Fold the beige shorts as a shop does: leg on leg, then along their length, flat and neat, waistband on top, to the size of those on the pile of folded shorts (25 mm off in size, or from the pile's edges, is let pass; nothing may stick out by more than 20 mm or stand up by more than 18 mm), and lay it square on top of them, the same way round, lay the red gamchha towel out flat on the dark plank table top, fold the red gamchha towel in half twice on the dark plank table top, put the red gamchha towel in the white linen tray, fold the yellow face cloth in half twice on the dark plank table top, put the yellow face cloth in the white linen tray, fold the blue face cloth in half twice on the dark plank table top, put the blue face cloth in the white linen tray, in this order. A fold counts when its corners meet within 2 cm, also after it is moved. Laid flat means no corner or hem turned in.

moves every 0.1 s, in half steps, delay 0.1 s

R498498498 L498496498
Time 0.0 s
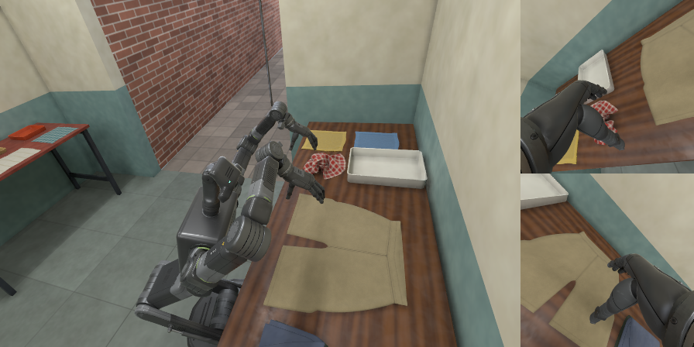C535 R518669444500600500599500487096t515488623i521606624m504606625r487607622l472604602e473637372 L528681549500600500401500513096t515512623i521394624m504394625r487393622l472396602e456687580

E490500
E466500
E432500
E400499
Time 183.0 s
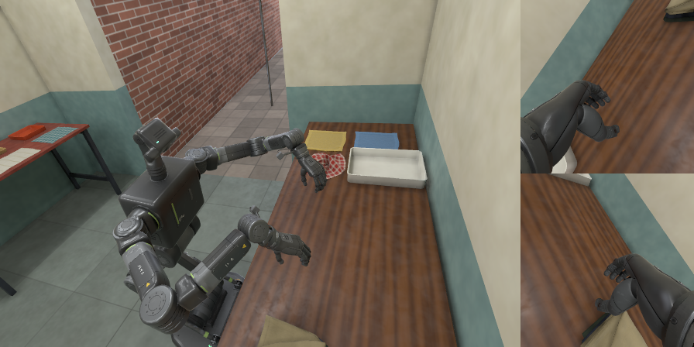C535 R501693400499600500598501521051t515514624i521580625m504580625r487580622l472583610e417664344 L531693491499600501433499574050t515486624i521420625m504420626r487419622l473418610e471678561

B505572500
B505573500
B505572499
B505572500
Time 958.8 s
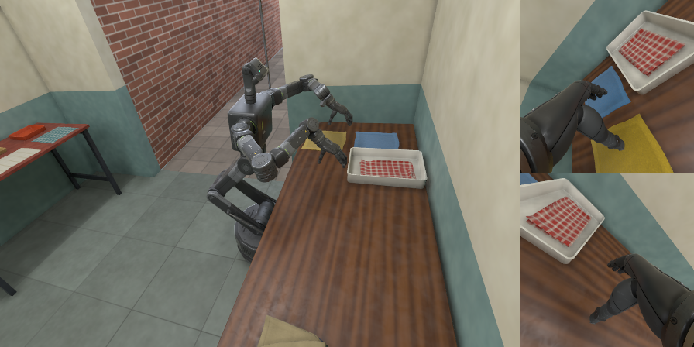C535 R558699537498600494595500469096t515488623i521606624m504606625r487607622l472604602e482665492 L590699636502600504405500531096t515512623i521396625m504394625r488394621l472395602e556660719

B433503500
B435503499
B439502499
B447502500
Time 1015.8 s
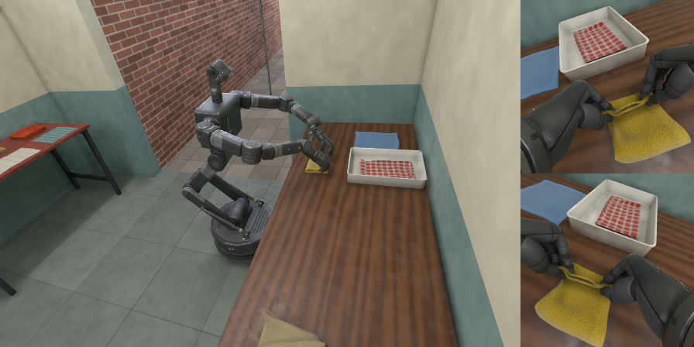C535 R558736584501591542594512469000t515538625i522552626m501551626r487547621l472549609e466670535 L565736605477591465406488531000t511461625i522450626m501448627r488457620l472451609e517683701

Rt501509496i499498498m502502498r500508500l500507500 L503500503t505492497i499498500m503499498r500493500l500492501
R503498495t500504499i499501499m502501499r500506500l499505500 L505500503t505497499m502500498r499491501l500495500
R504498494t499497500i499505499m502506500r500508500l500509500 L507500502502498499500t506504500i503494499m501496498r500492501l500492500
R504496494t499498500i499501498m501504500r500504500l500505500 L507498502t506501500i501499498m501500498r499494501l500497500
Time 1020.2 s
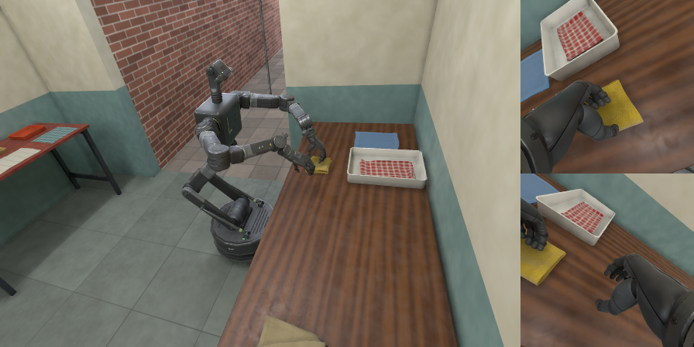C535 R528716549513599510595491469054t515513624i521581625m504581626r487582621l473584610e432657511 L548731594471595488408475530048t515485624i521422625m504421625r488421622l473419610e518676685

R481494493 L496518501
hold
hold
hold
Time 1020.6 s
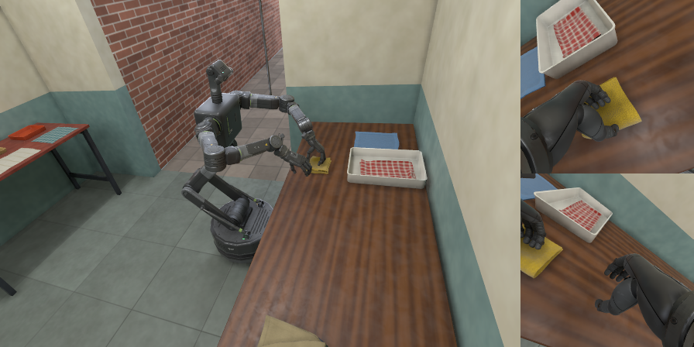C535 R524715547513599507595489470055t515512624i521582625m504582626r487582621l473584610e428657509 L547735594471595488408475530048t515485624i521422625m504421625r488421622l473419610e518677684

hold
hold
R497496505 L501496504
hold
R499496504
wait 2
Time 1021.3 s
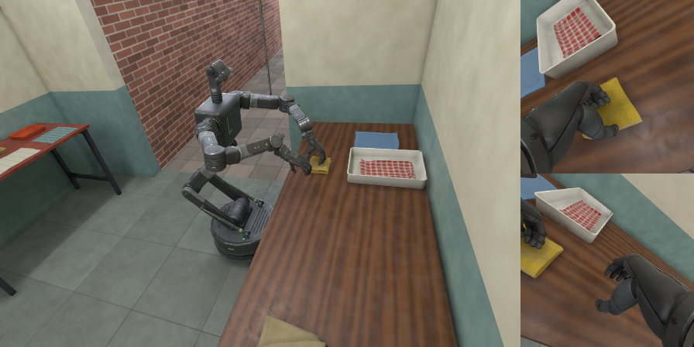C535 R524715547513599507595489470055t515512624i521582625m504582626r487582621l473584610e428657509 L547734594471595488408475530048t515485624i521422625m504421625r488421622l473419610e518677684

hold
L494492502
L488488502
L482482502
L477480499
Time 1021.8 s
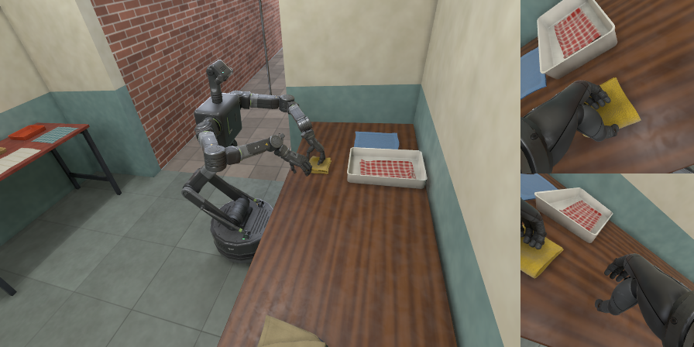C535 R524715547513599507595489470055t515512624i521582625m504582626r487582621l473584610e428657509 L546733594471595488408475530048t515485624i521422625m504421625r488421622l473419610e518677685

L474482498
R499496503 L472488498
L468492498
L465494496
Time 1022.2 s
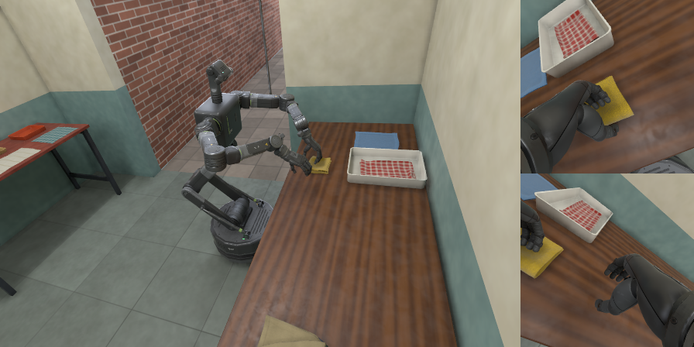C535 R524715547513599507595490470055t515512624i521582625m504582626r487582621l473584610e428657509 L541731593471595488408475530048t515485624i521422625m504421625r488421622l473419610e518676685

L465496496
L468498500
L473502500
L479506500
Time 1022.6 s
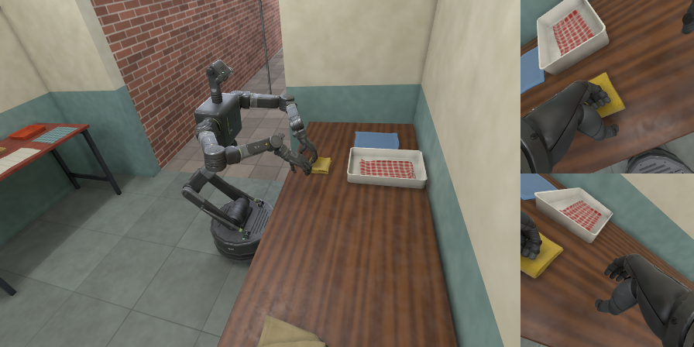C535 R524715547513599507595489470055t515512624i521582625m504582626r487582621l473584610e428657509 L535730592471595488408475530048t515485624i521422625m504421625r488421622l473419610e518676685

L488512502
L492514502
L497510503
hold
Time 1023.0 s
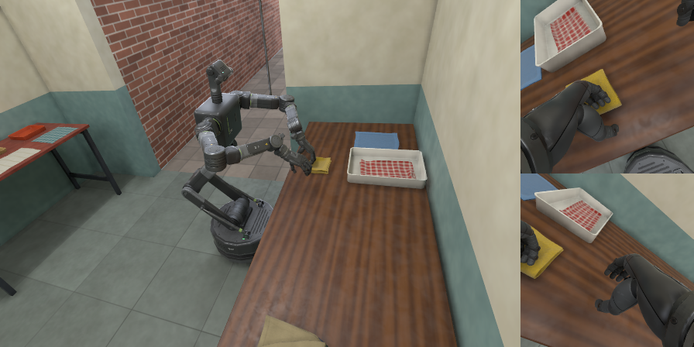C535 R524715547513599507595489470055t515512624i521582625m504582626r487582621l473584610e428657509 L533733592471595488408475530048t515485624i521422625m504421625r488421622l473419610e518677685

hold
L499498503
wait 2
L501498502
L503498501
L506498498
L506498498
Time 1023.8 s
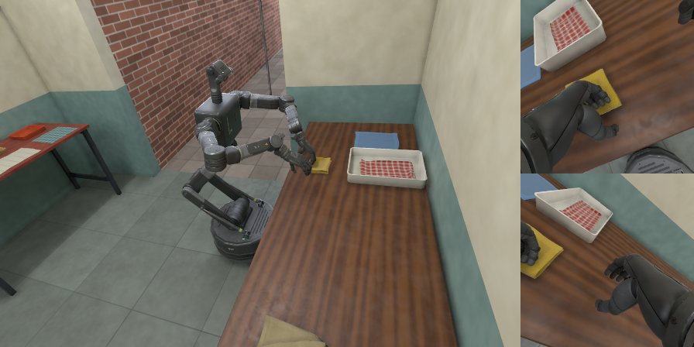C535 R524715547513599507595489470055t515512624i521582625m504582626r487582621l473584610e428657509 L533733592471595488408475530048t515485624i521422625m504421625r488421622l473419610e518678685

L506498500
L506498500
L506498500e500492494
L504498499
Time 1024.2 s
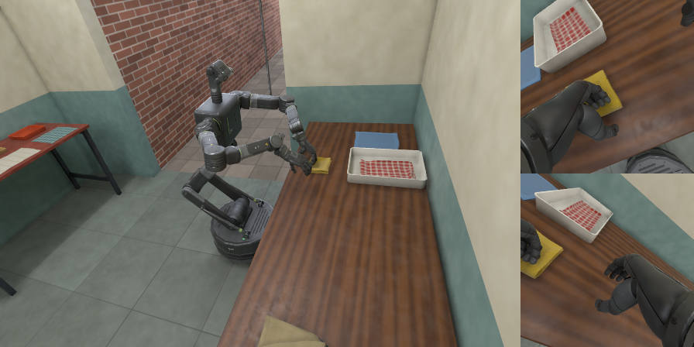C535 R524715547513599507595489470055t515512624i521582625m504582626r487582621l473584610e428657509 L535733592471595488408475530048t515485624i521422625m504421625r488421622l473419610e518678685

L504498501
hold
hold
hold
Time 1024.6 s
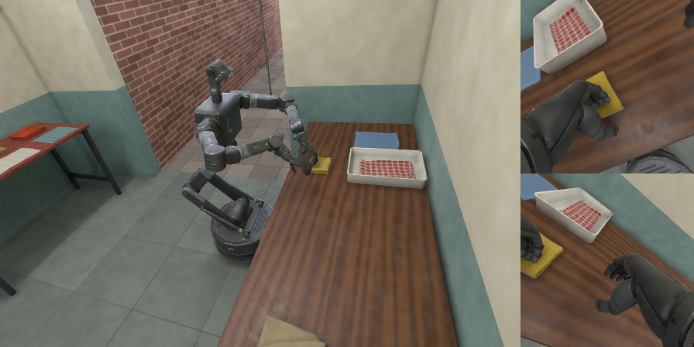C535 R524715547513599507595489470055t515512624i521582625m504582626r487582621l473584610e428657509 L536734591471595488408475530048t515485624i521422625m504421625r488421622l473419610e518677684

L498500501
hold
L500502500
L503502501
hold
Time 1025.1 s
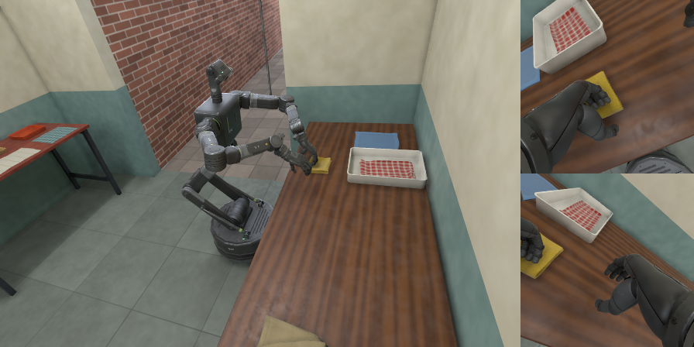C535 R524715547513599507595489470055t515512624i521582625m504582626r487582621l473584610e428657509 L536734591471595488408475530048t515485624i521422625m504421625r488421622l473419610e518677684

L503500501
L504498501
L506498500
L506498500499500498500
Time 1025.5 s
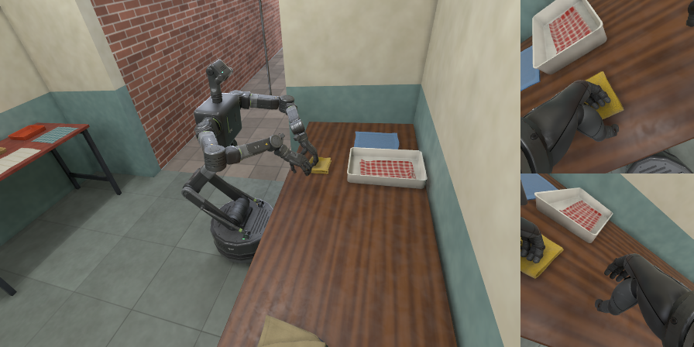C535 R524715547513599507595489470055t515512624i521582625m504582626r487582621l473584610e428657509 L536735591471595488408475530048t515485624i521422625m504421625r488421622l473419610e518677683

L506498500
L506498500
hold
L503496501
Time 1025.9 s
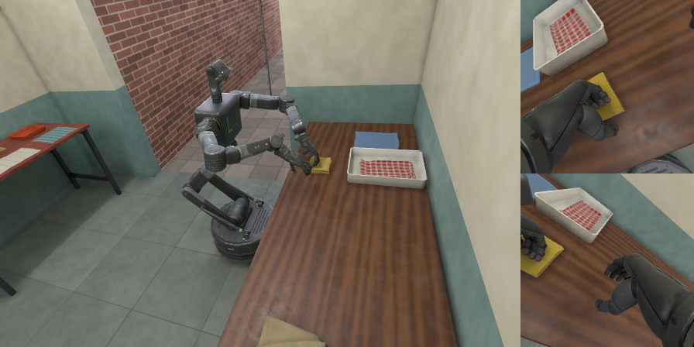C535 R524715547513599507595489470055t515512624i521582625m504582626r487582621l473584610e428657509 L538735590471595488408476530048t515485624i521422625m504421625r488421622l473419610e518677683

hold
hold
L499498503
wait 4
L499500503
hold
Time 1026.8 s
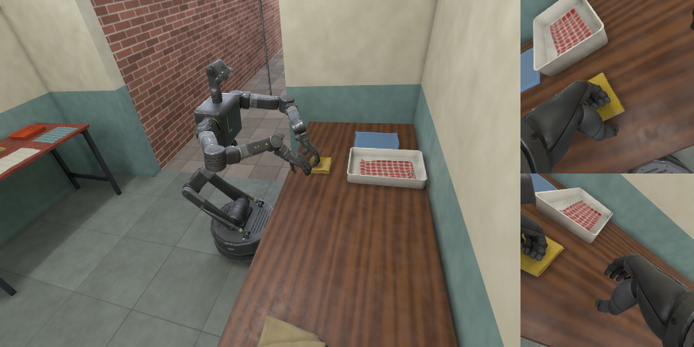C535 R524715547513599507595489470055t515512624i521582625m504582626r487582621l473584610e428657509 L538734590471595488408476530048t515485624i521422625m504421625r488421622l473419610e518677683

L498500501
L498500501
hold
L499500503
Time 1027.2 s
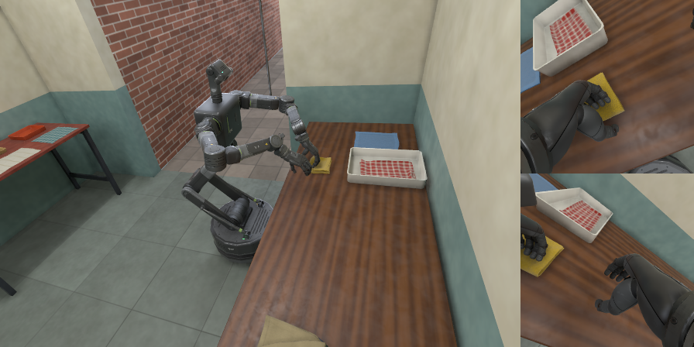C535 R524715547513599507595489470055t515512624i521582625m504582626r487582621l473584610e428657509 L538735590471595488408476530048t515485624i521422625m504421625r488421622l473419610e517678683

L497500503
hold
L495500504
L491500505
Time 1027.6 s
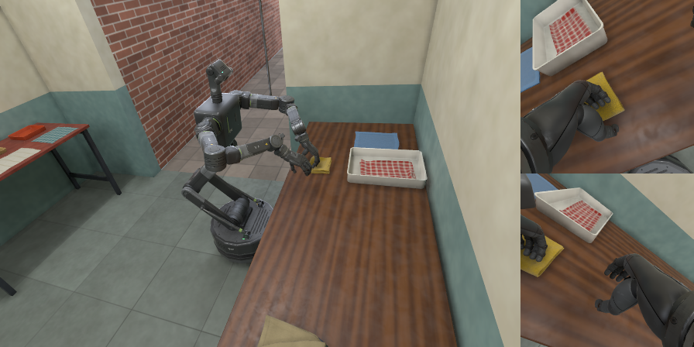C535 R524715547513599507595489470055t515512624i521582625m504582626r487582621l473584610e428657509 L538735590471595488408476530048t515485624i521422625m504421625r488421622l473419610e517678683

L483500507
L476498510
L468498512500498500500
L460496513
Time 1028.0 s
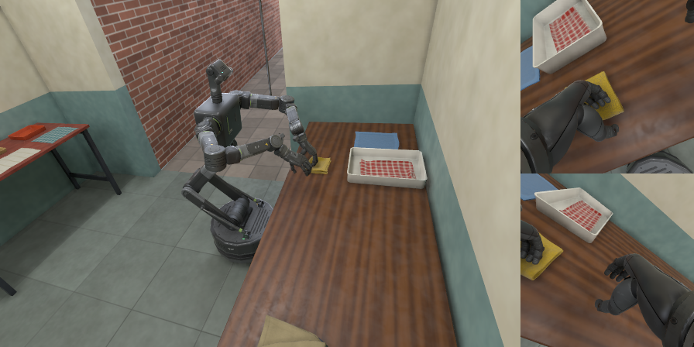C535 R524715547513599507595489470055t515512624i521582625m504582626r487582621l473584610e428657509 L535735591472595488408476530048t515485624i521422625m504421625r488421622l473419610e518678684

L454496515501498502500
L453494517501496502500
L452494520
L450494520500498500500
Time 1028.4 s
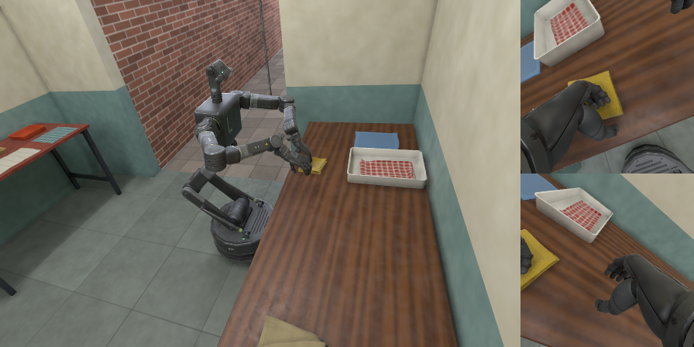C535 R524715547513599507595489470055t515512624i521582625m504582626r487582621l473584610e428657509 L526735594471595487407476528048t515485624i521422625m504421625r488421622l473419610e518679687

L452494520500498500500
L453494517500496500500
L455496517
L459496515500498500500
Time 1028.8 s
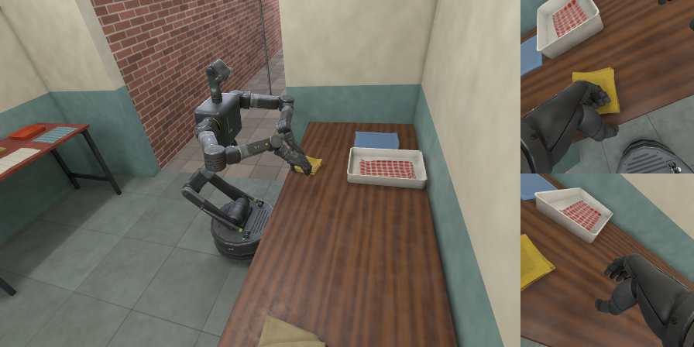C535 R524715547513599507595489470055t515512624i521582625m504582626r487582621l473584610e428657509 L517734597472595486406476526048t515485624i521422625m504421625r488421622l473419610e518680689

L466496513
L476496510
hold
hold
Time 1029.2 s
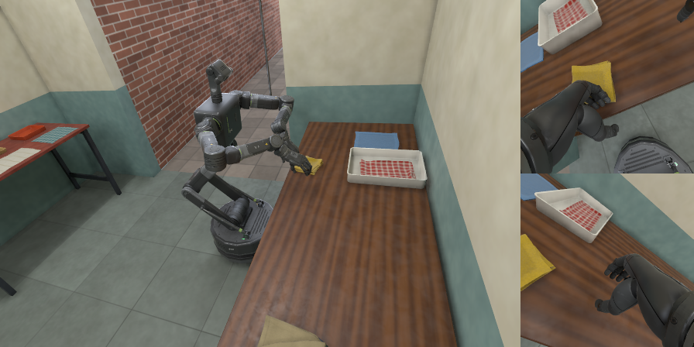C535 R524715547513599507595489470055t515512624i521582625m504582626r487582621l473584610e428657509 L511734599472595486406476525048t515485624i521422625m504421625r488421622l473419610e518681690

hold
L502498499
L504498499
L505498496
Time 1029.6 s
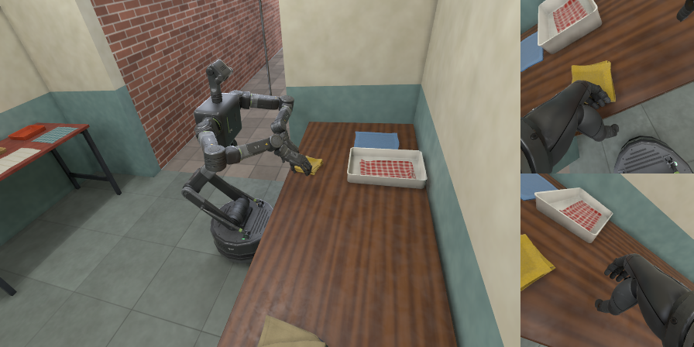C535 R524715547513599507595489470055t515512624i521582625m504582626r487582621l473584610e428657509 L511734599472595486406476525048t515485624i521422625m504421625r488421622l473419610e518681690

L507498496
L510500493
L510500493
L510500493
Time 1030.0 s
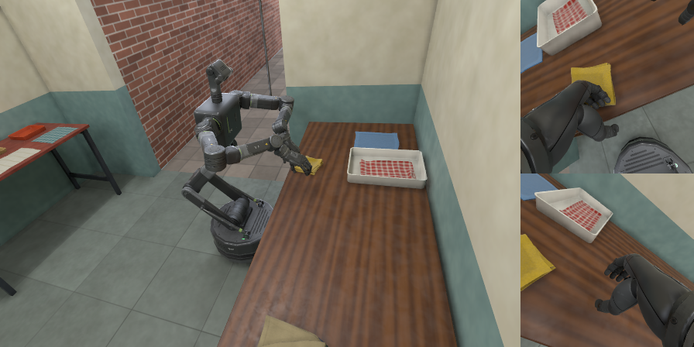C535 R524715547513599507595489470055t515512624i521582625m504582626r487582621l473584610e428657509 L513734598472595486406476525048t515485624i521422625m504421625r488421622l473419610e517681689

L509498495
L511498494
L511498494
L511500494
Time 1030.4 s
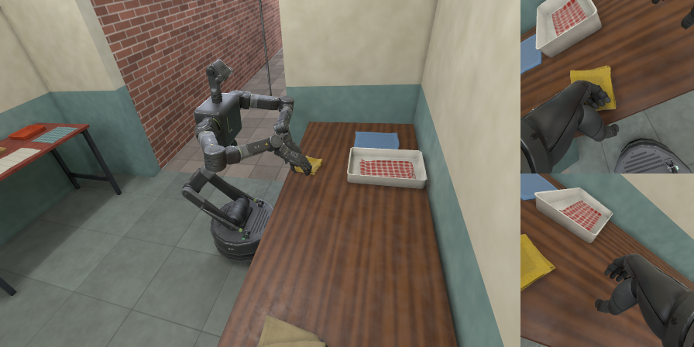C535 R524715547513599507595489470055t515512624i521582625m504582626r487582621l473584610e428657509 L515734596472595487406476525048t515485624i521422625m504421625r488421622l473419610e517681688

L511500494
L511500494
L511498494
L511498496
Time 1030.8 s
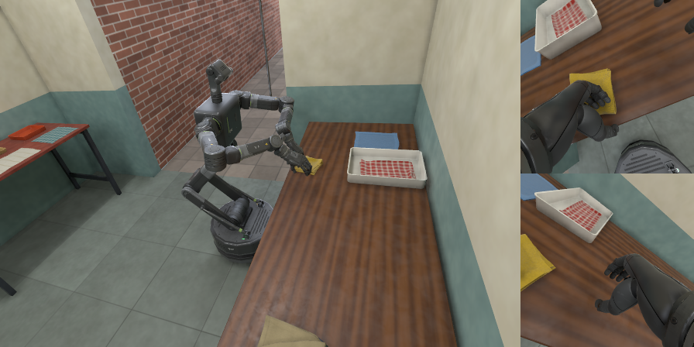C535 R524715547513599507595489470055t515512624i521582625m504582626r487582621l473584610e428657509 L518735594472595487406476525048t515485624i521422625m504421625r488421622l473419610e517681687

L510498497
L510498497
L506498498
hold
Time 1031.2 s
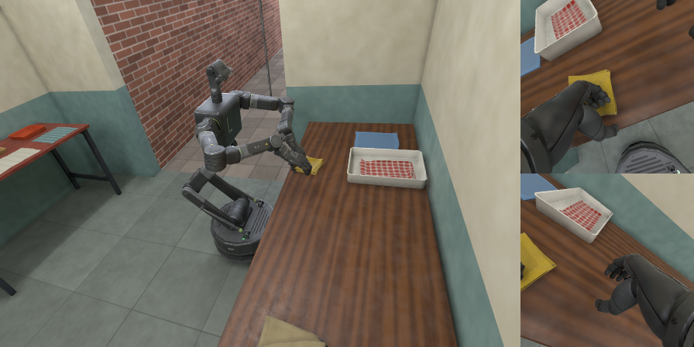C535 R524715547513599507595489470055t515512624i521582625m504582626r487582621l473584610e428657509 L520735593472595487406476525048t515485624i521422625m504421625r488421622l473419610e517681686

L501498502
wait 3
L503490503
L508484506
L516480510
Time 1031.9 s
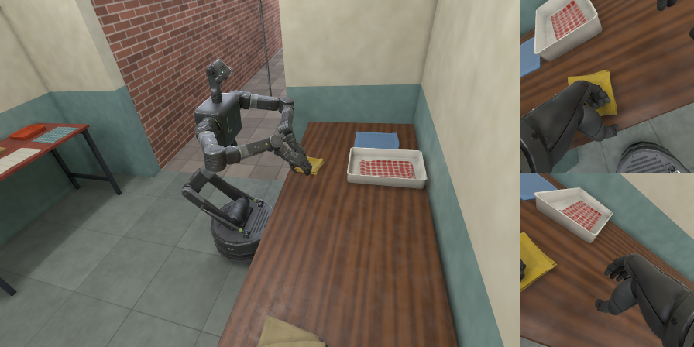C535 R524715547513599507595489470055t515512624i521582625m504582626r487582621l473584610e428657509 L520734593472595487406476525048t515485624i521422625m504421625r488421622l473419610e517681686

L519482515
L522486516500506500500e505484515
L523492518502512499500
L523496520504518499500
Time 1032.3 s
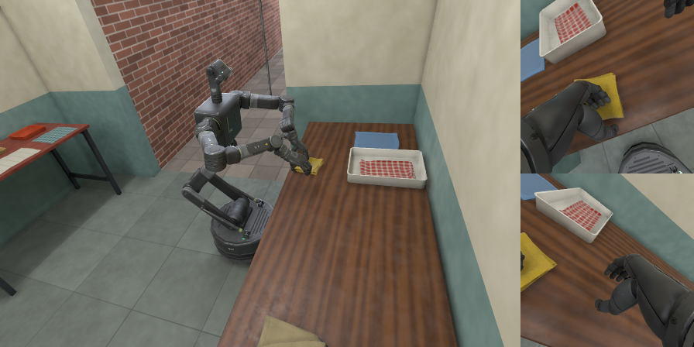C535 R524715547513599507595489470055t515512624i521582625m504582626r487582621l473584610e428657509 L524731595472595487407476526048t515485624i521422625m504421625r488421622l473419610e518678688

L521498520506520498500
L521496519503520497500
L520496517503516497500
L519500515502512499500
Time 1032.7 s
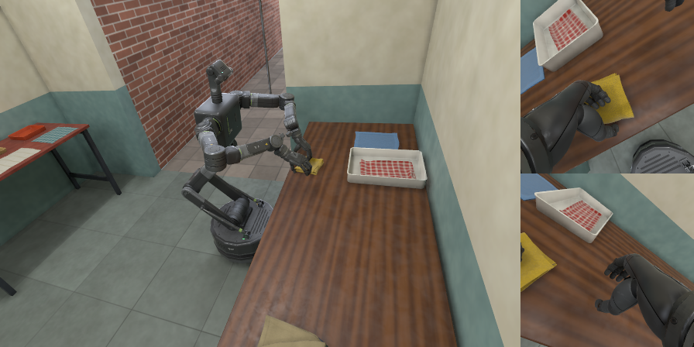C535 R524715547513599507595489470055t515512624i521582625m504582626r487582621l473584610e428657509 L529731599471596493410476537048t515485624i521422625m504421625r488421622l473419610e518677691

L517506513
R499498503 L512514511500502500500
L508516506
L503512503
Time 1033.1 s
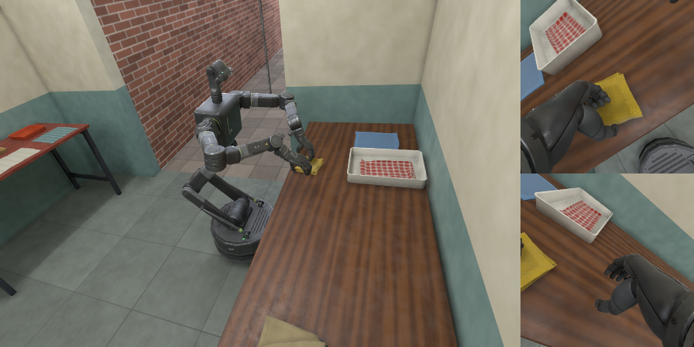C535 R524715547513599507595489470055t515512624i521582625m504582626r487582621l473584610e428657509 L532732601471596496413476542048t515485624i521422625m504421625r488421622l473419610e518677693

hold
hold
hold
hold
hold
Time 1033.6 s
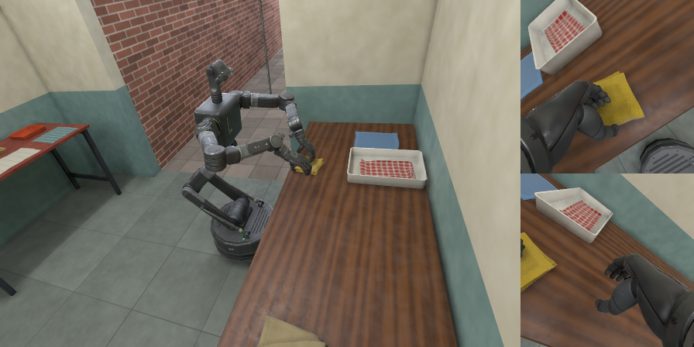C535 R524715547513599507595489470055t515512624i521582625m504582626r487582621l473584610e428657509 L533734601472596496412476542048t515485624i521422625m504421625r488421622l473419610e518678693

L499500503
hold
L499502503
L499502503
L499504503
